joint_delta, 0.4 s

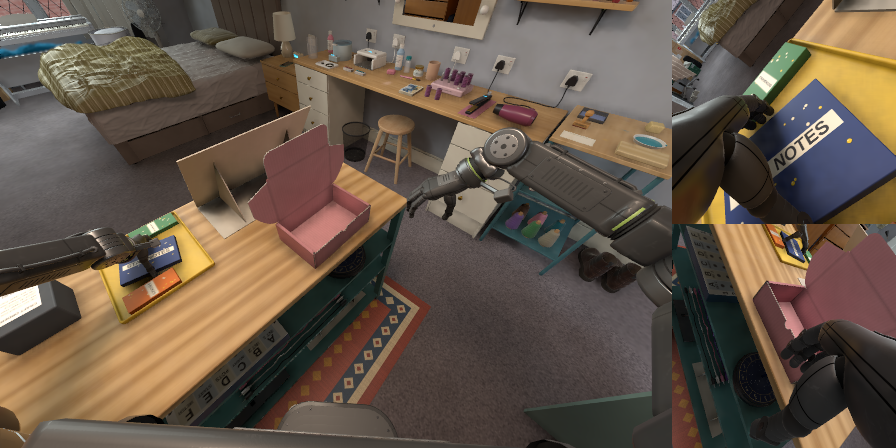R joints 75 51 -75 86 109 -70 -55, 536 -206 973, 0 0 -100, 11 99 0, 64, tips 13 1 104, 18 78 105, 4 78 105, -10 79 102, -23 79 90. L joints 83 75 -122 82 45 -31 81, 486 542 809, 0 0 -100, -81 -58 0, 81, tips 13 26 94, 18 -105 94, 3 -106 95, -11 -106 92, -25 -102 74. Torso joints 732. Base. Camera 128 -8 1400, 65 4 -76, 5 -100 -1

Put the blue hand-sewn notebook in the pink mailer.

R500500500500500500500501t500500500i500500500m500500500r500500500l500500500 L497495499489506507496499t499500500i500502502m500503502r500502501l500502502 B500500500
